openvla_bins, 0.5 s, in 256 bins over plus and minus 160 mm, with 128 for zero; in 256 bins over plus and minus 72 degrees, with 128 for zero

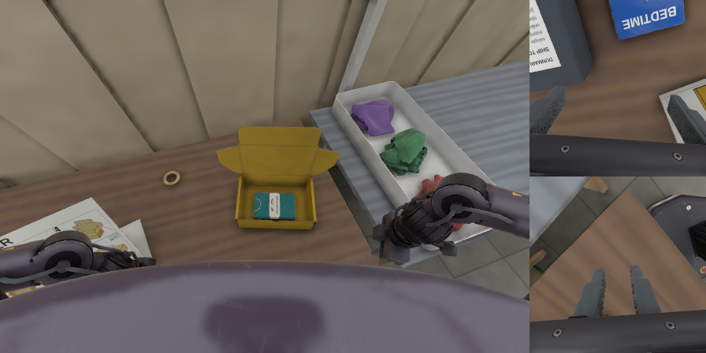R 309 193 602, 0 51 86, -34 81 -48, 26. L -272 275 573, 3 47 88, -100 2 2, 110. Base. Head 0 60. Camera 1537, 0 -50 -87

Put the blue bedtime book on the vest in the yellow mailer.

128 128 128 128 128 128 63 107 204 113 125 110 101 255 128 128 128 128 128
